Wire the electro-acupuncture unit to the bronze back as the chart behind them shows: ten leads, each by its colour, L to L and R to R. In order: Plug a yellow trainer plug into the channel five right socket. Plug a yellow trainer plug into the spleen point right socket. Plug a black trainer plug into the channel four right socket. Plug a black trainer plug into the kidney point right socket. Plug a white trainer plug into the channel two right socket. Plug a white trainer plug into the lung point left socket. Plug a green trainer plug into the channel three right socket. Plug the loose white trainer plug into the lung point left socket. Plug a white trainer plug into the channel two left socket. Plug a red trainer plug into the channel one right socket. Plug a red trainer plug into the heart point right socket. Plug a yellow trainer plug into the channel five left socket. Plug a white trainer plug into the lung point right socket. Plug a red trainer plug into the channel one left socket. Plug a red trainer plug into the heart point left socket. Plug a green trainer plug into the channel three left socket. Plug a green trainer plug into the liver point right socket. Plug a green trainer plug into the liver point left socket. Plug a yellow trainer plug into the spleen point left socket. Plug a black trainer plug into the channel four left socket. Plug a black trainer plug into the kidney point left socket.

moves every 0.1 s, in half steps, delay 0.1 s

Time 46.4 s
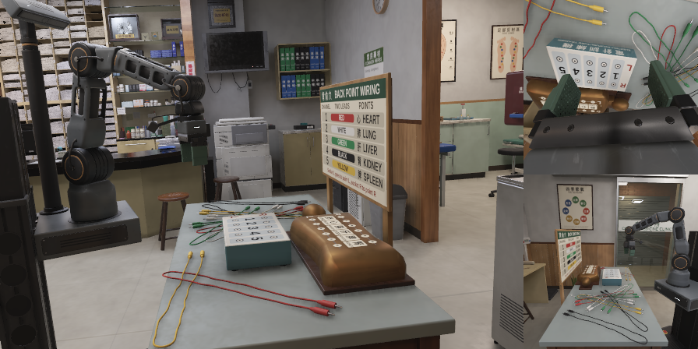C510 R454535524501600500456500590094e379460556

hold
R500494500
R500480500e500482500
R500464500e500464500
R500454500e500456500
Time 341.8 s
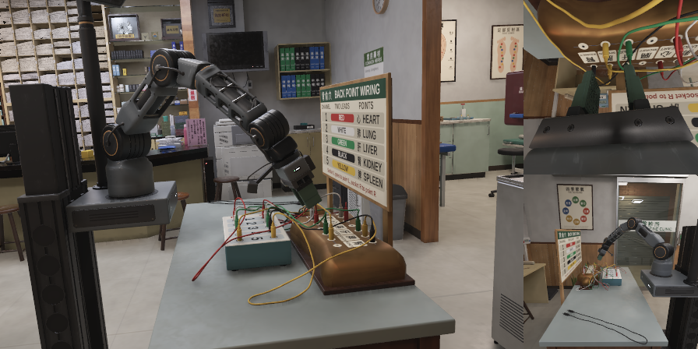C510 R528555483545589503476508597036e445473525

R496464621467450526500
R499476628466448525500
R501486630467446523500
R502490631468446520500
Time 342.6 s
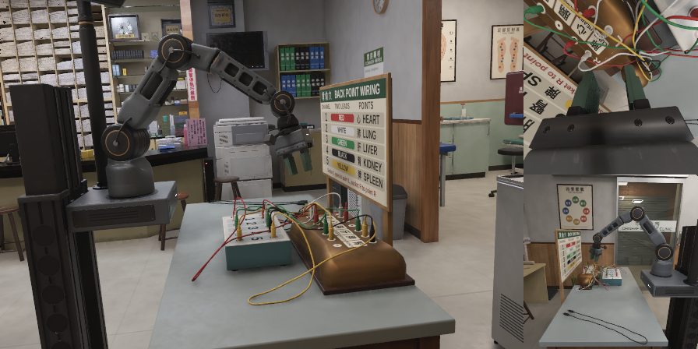C510 R527547538522595480413528540036e443459555

R507508627467444506500
R509512628468444505500
R511514627467446503500
R511518627467446500500
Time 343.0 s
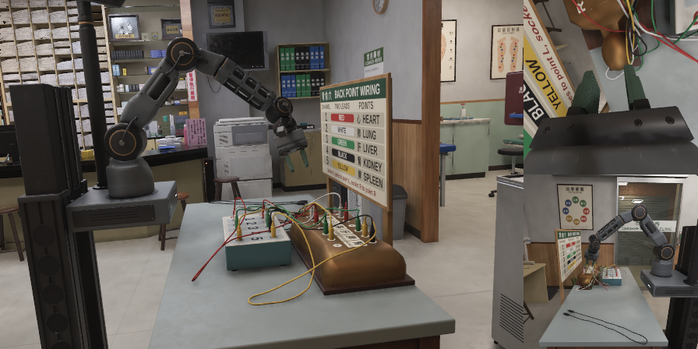C510 R529549566529589466404528494036e444459569

R511520627469446496500
R511524627469448494500
R512528628470448491500
R512534628470448491500
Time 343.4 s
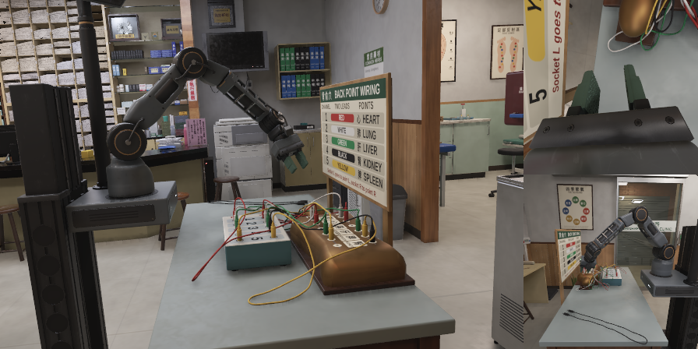C510 R532554594546579459416524451036e446464583

R513540625471450490500
R513546622473452486500
R512554618475454484500
R511564611475454484500
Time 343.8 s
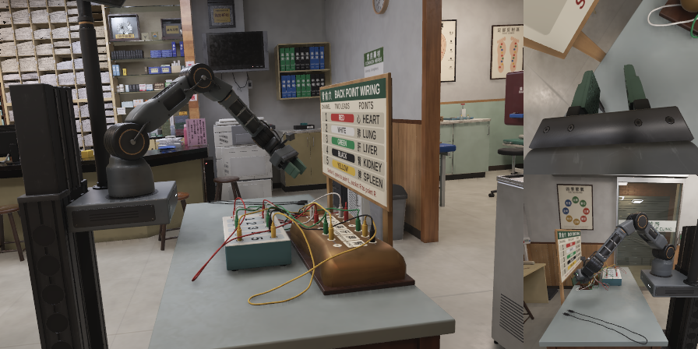C510 R534563621567565464443515420036e448475599

R511576594476458486500
R508580575480464488500
R506570546485474491500
R503554523489484496500
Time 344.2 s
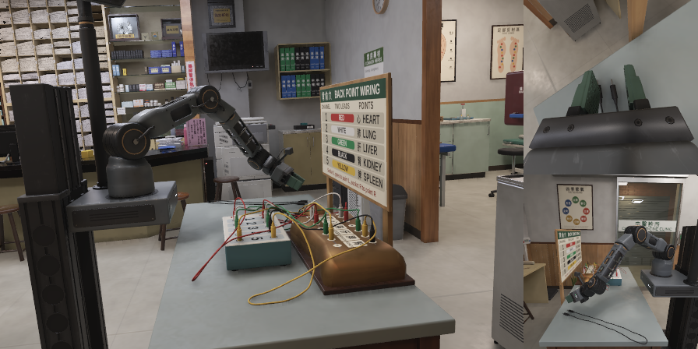C510 R536579641582552476469504405036e450492611

R502538506493492498500
R501526502497494500500
hold
R500504497500500500500
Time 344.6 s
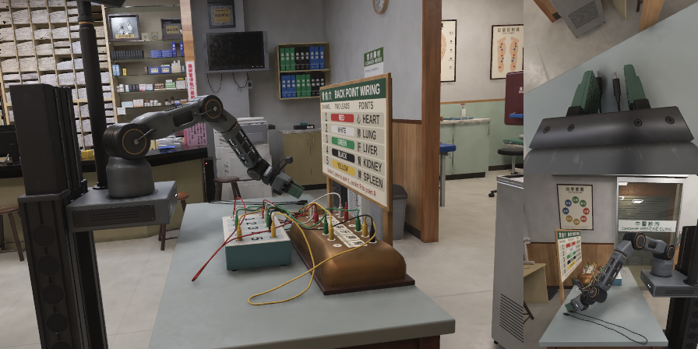C510 R537586643584550479476500403036e452500614

hold
hold
R498510497500500500487
R496520495
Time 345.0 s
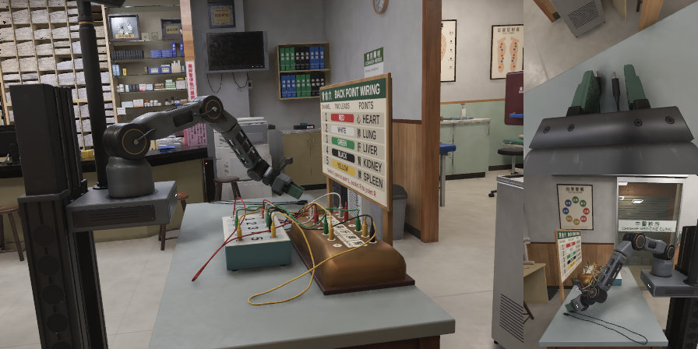C510 R537587642584550479475500403036e452500614

R498524497
R499524498
R499522498
R500518500
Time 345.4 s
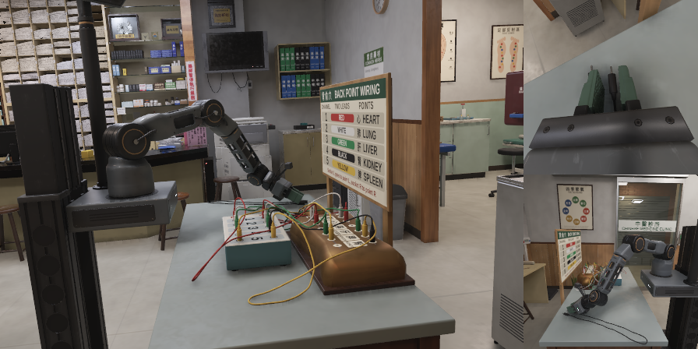C510 R536592642584550479475500403023e452503614

R500512500
hold
hold
R500506500498498501477
hold
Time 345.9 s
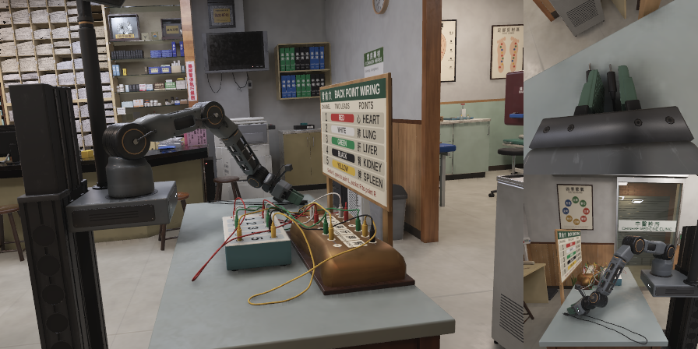C510 R536593642584550479475500403023e453505615

hold
hold
hold
hold
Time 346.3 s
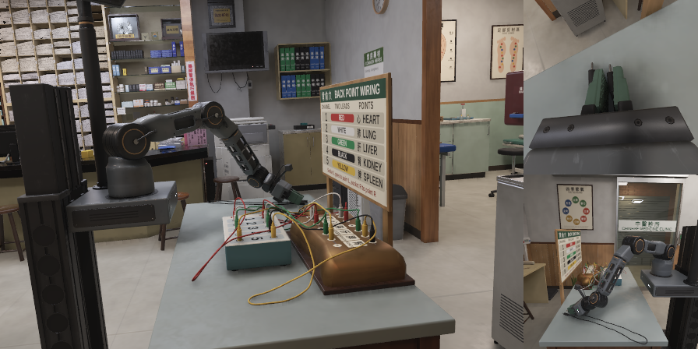C510 R536593642585549480476500403011e453505615

hold
hold
R499488496
R498466494501502502500
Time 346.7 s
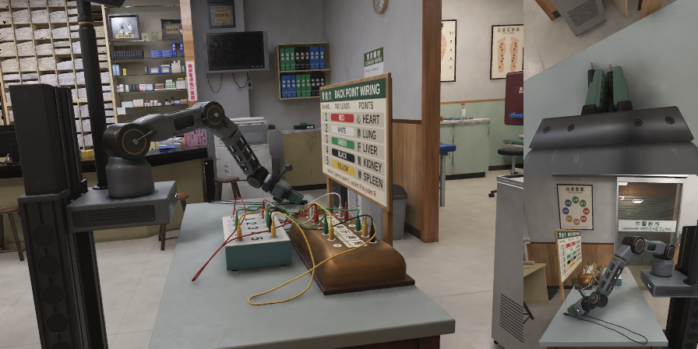C510 R536593642584550479476500403011e453505615

R497432490507508505500
R491412479510518510500
R482402455516526518500
R472404430521532524500
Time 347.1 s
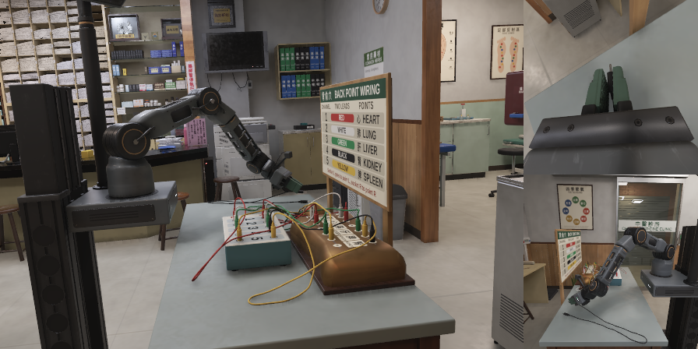C510 R534578638579555475468504405011e451493612

R462414410524538527500
R455428398525540529500
R451442390528542529500
R451450386531544529500
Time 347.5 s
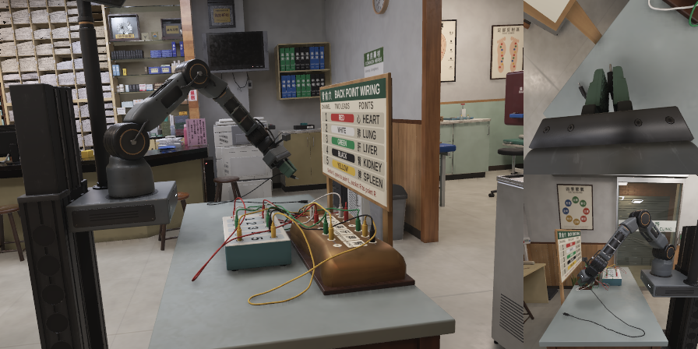C510 R526561619559574469442512419011e445471599

R451458383534544527500
R449466385536546523500
R448472383536550520500
R448476383539550517500
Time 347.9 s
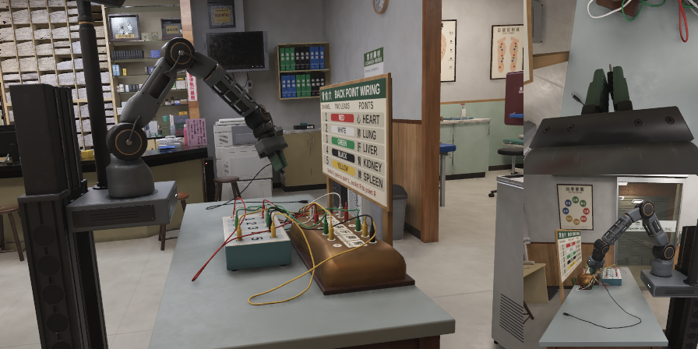C510 R515552594535590475417517447011e437457582

R449480385540552512500
R452484388539554507500
R454488391537556504500
R458492393534556501500
